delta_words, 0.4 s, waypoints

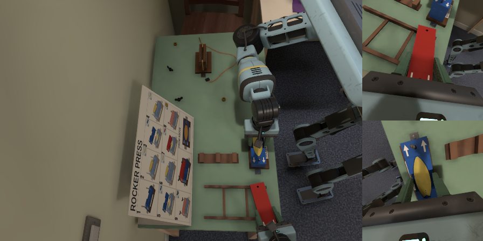R 160 1033 384, -1 99 -16, -100 0 5, 46. L 163 1066 137, -14 61 78, 98 -1 18, 50. Base. Camera 1093, -11 90 43, 99 12 0

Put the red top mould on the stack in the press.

R left 4 up 33 away 6 tipnear 1 L up 34 away 5 tipaway 0 close 10
